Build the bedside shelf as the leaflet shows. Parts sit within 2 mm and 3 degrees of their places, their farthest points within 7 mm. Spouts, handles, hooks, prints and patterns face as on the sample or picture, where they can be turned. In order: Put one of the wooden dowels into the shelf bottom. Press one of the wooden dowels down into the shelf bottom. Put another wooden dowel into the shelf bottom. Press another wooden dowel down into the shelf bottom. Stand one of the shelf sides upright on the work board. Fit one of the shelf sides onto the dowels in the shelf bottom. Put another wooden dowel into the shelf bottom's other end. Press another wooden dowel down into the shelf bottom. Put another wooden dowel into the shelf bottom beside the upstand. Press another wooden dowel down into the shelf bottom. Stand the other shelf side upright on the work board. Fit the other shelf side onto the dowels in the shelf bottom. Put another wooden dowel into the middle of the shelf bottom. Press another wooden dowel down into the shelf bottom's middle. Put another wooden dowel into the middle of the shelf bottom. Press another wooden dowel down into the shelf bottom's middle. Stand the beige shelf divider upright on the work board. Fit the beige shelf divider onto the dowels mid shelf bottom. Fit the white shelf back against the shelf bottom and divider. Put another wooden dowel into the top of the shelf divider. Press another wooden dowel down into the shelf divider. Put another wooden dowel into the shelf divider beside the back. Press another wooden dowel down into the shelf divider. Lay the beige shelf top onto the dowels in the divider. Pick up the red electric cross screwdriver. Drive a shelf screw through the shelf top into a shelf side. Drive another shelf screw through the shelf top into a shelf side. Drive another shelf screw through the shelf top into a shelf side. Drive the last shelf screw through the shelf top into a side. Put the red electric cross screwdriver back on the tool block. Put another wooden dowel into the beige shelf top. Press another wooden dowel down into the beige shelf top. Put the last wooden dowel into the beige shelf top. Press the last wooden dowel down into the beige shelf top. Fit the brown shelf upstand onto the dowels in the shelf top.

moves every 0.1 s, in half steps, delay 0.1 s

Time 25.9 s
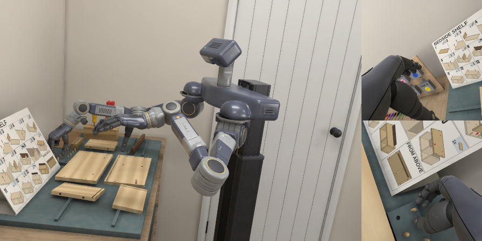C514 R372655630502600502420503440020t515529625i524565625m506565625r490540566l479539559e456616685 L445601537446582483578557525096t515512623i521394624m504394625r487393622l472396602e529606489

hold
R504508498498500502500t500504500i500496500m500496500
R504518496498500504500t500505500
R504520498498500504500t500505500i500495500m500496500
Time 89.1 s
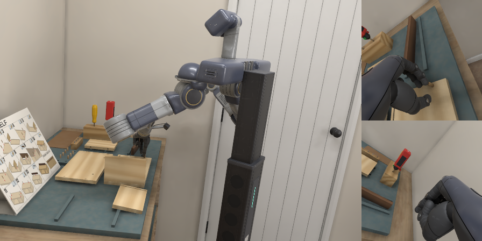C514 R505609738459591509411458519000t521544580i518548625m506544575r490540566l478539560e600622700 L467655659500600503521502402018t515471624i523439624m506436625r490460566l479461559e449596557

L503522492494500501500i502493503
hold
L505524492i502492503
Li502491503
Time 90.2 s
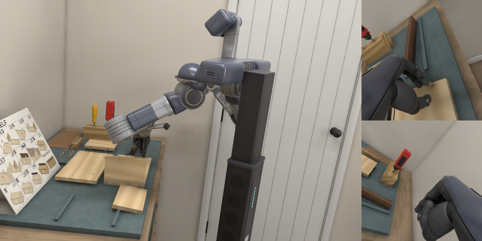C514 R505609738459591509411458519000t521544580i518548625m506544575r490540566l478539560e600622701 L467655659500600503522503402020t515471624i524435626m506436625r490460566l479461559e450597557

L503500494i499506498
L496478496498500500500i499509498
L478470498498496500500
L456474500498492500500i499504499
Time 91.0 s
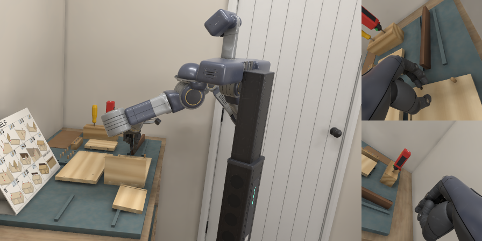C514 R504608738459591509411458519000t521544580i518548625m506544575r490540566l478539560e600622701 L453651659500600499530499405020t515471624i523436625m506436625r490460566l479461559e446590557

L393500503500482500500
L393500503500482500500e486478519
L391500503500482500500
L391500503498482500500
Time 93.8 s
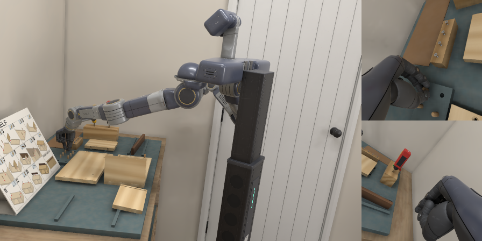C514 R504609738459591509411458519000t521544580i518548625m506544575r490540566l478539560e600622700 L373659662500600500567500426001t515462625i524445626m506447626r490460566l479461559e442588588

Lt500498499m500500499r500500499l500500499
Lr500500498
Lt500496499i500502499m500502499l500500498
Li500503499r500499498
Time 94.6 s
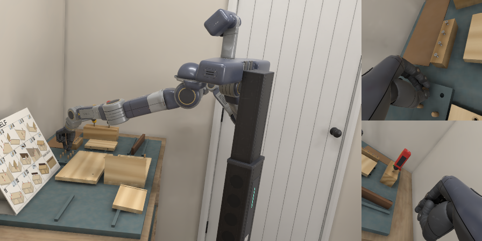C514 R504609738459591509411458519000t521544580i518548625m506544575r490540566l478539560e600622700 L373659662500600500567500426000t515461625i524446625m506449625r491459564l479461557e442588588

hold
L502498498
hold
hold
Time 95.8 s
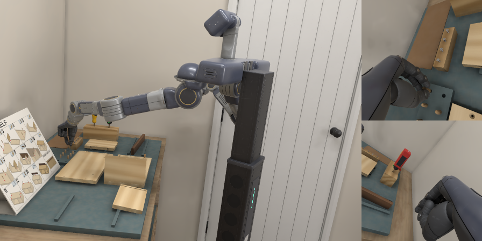C514 R504609738459591509411458519000t521544580i518548625m506544575r490540566l478539560e600622700 L376651662500600500567500425000t515461625i524446625m506449625r491459564l479461557e440584583

L597494498500512500500
L609500497500514498500e503496448
L613504499500516498500e504496458
L613504499500516498500
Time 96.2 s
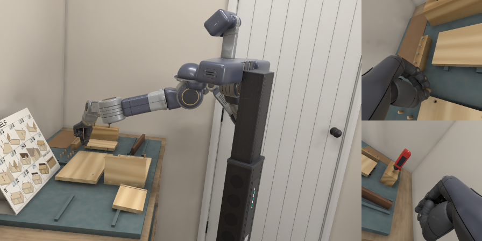C514 R504608738459591509411458519000t521544580i518548625m506544575r490540566l478539560e600622700 L397650662500600500559500419000t515461625i524446625m506449625r491459564l479461557e440583570

L613506499500516498500
L613506499500514500500e508510477
L613504499500514500500
L611504499500516498500
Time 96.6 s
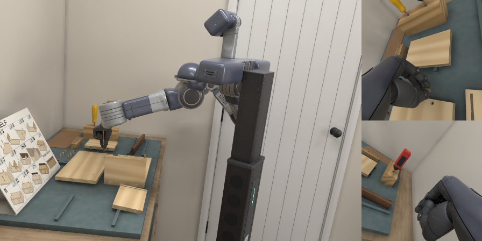C514 R504609738459591509411458519000t521544580i518548625m506544575r490540566l478539560e600622700 L421651662499600501550501413000t515461625i524446625m506449625r491459564l479461557e442584563

L607504499498514498500
L599504500498514500500e506518501
L572502499500510500500e504512502
L546502499500506498500e502506502
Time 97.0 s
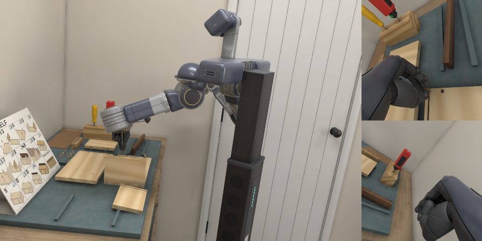C514 R504609738459591509411458519000t521544580i518548625m506544575r490540566l478539560e600622700 L443652663500600500540500409000t515461625i524446625m506449625r491459564l479461557e444589561

L522500498
L508500499500502500500
L502500498
hold
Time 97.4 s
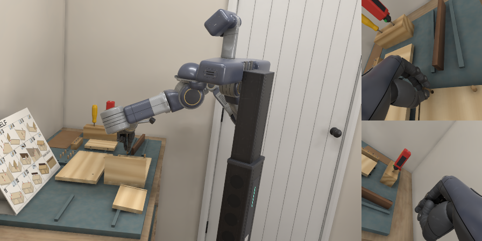C514 R504609738459591509411458519000t521544580i518548625m506544575r490540566l478539560e600622700 L447653663500600500539500408000t515461625i524446625m506449625r491459564l479461557e445590561

hold
hold
L498500498
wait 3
L500504498500500498500
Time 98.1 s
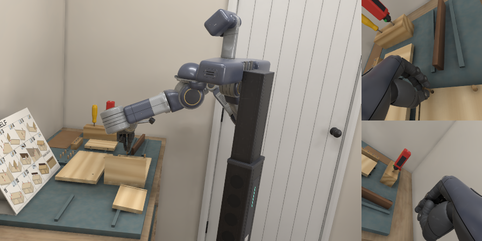C514 R504609738459591509411458519000t521544580i518548625m506544575r490540566l478539560e600622700 L447653663500600500539500408000t515461625i524446625m506449625r491459564l479461557e445590561

L500508498500500496500
L500514498500500496500
L502516498
L502514498500500498500
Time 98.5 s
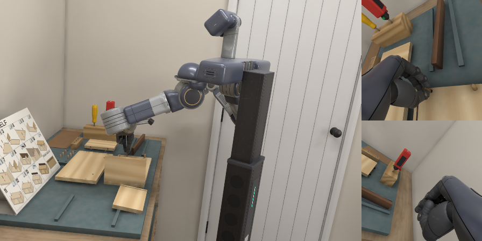C514 R504609738459591509411458519000t521544580i518548625m506544575r490540566l478539560e600622700 L447655663503600500539499408000t515461625i524446625m506449625r491459564l479461557e445590561

L500510498
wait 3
Lt500499500i499500500m500499501
Lt500503500i500496500m500494501r499500501l500500501
Lt500508500i500492500m500488501r499500502l500500502
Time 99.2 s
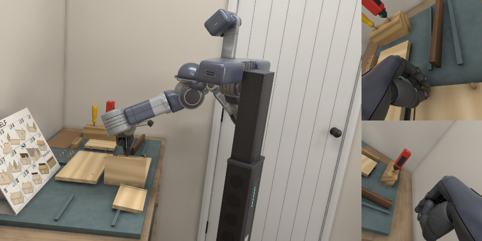C514 R504609738459591509411458519000t521544580i518548625m506544575r490540566l478539560e600622700 L447657663503600500539499408000t515460625i524446625m506449625r491459564l479461557e446591561

Lt500510500i501491500m500487501
Li500493500m500491500
Lr500501501
hold
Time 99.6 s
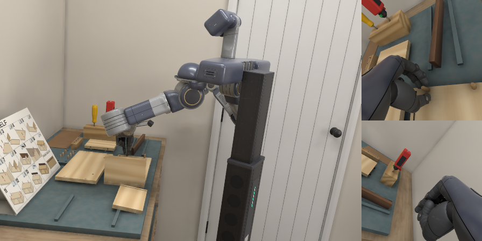C514 R504609738459591509411458519000t521544580i518548625m506544575r490540566l478539560e600622700 L447657663503600500539499408018t515469625i525437625m506437626r490459565l479461559e446591561

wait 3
L502496498
hold
L500490498
L500480498
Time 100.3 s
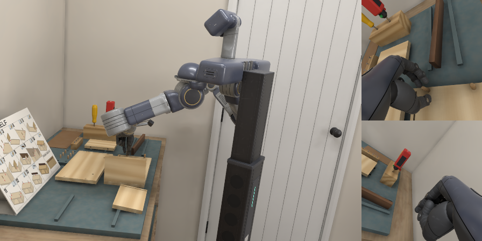C514 R504609738459591509411458519000t521544580i518548625m506544575r490540566l478539560e600622700 L447657663503600500538499408020t515471625i524436625m506435625r490460566l479461559e446591561

L501474492500500502500
L500478484500500504500
L500486480
L500496480500500504500
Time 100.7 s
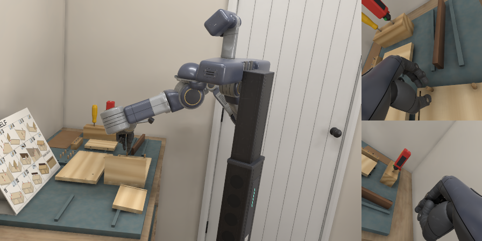C514 R504609738459591509411458519000t521544580i518548625m506544575r490540566l478539560e600622700 L447652661502600500539500408020t515471625i524436625m506435625r490460566l479461559e445589559

L499500486e501496490
Le498494498
hold
hold
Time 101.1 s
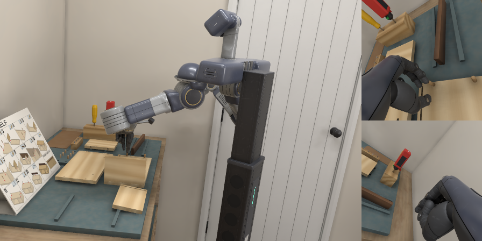C514 R504608738459591509411458519000t521544580i518548625m506544575r490540566l478539560e600622700 L446652658500600500539500408020t515471625i524436625m506435625r490460566l479461559e446588557

hold
L502504498
L500514500
L500524500
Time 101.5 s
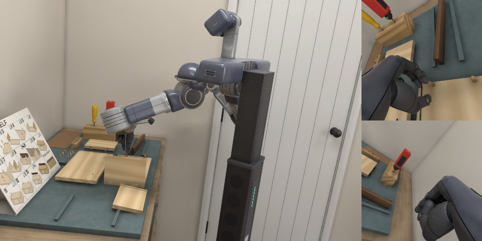C514 R504609738459591509411458519000t521544580i518548625m506544575r490540566l478539560e600622700 L446653659500600500539500408020t515471625i524436625m506435625r490460566l479461559e446589557

L500530498
L500528496i500498501
L501524494i500496502
hold
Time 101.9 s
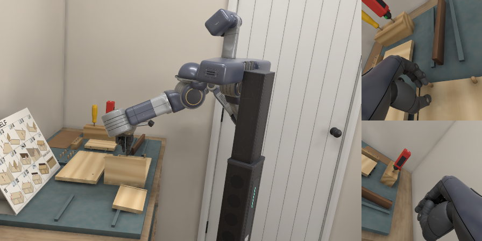C514 R505608738459591509411458519000t521544580i518548625m506544575r490540566l478539560e600622700 L446655660500600502538502408018t515471625i523439624m506435625r490460566l479461559e447591557

L501522492i501494503
L501524492i501493503
L501526490i501491503
L501526490i502490503
Li502489503
Li502488503
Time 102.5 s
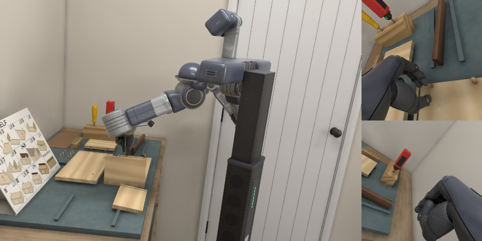C514 R505608738459591509411458519000t521544580i518548625m506544575r490540566l478539560e600622700 L446655660500600503538503408018t515471625i523440624m506435625r490460566l479461559e447591557

Li502488503
Li502487503
Li502486504
Li502486504
L498502498498500500500i502485504
L501506494496500500500i503484504
L500498496494500499500i502492501
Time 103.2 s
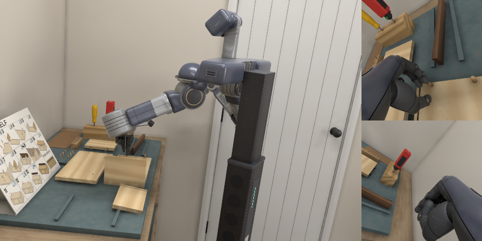C514 R505609738459591509411458519000t521544580i518548625m506544575r490540566l478539560e600622700 L446655659500600503538503408024t515471625i525429628m506435625r490460566l479461559e447591556

L502464496i499507498
L504432496i498510498
L504414496i498508498e482448500
L502406498e480440502
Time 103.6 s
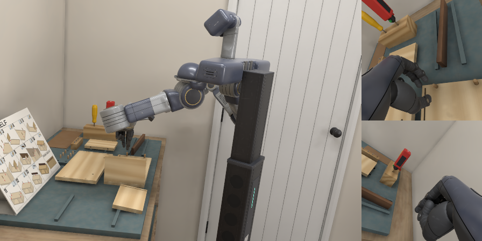C514 R504608738459591509411458519000t521544580i518548625m506544575r490540566l478539560e600622700 L446646659500600500538500408022t515471625i524433626m506435625r490460566l479461559e445587557

L500404500e484444502
L500404500i500501500e487446505
L502404500e488442501
L502412498e492448503
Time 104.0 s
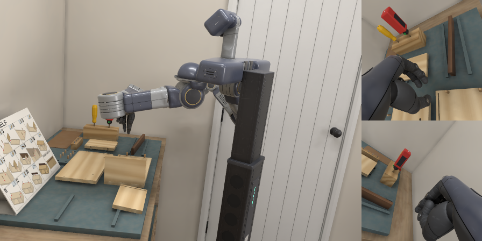C514 R504609738459591509411458519000t521544580i518548625m506544575r490540566l478539560e600622700 L446625659500600500538500408021t515471625i523436625m506435625r490460566l479461559e442575556

L502426498e495460506
L502444498e497472506
Re500502504 L502464498e498480502
L500482498
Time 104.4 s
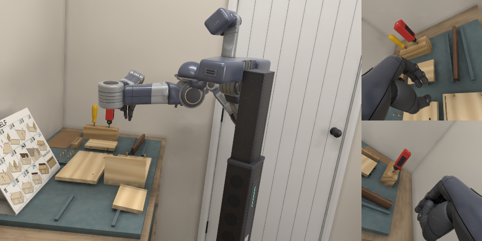C514 R504608738459591509411458519000t521544580i518548625m506544575r490540566l478539560e600621699 L446610659500600500538500408020t515471625i523436626m506435625r490460566l479461559e441565557

hold
hold
L502500498
hold
B499501503
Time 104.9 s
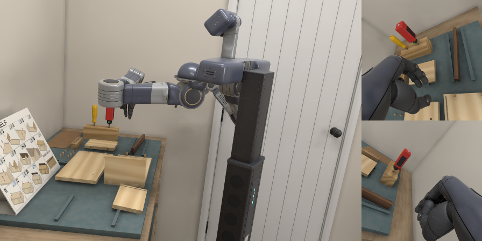C514 R504608738459591509411458519000t521544580i518548625m506544575r490540566l478539560e600622700 L446609659500600500538500408020t515471625i523436626m506435625r490460566l479461559e440564557

B494502511
B488505523
B482508536
B476510547
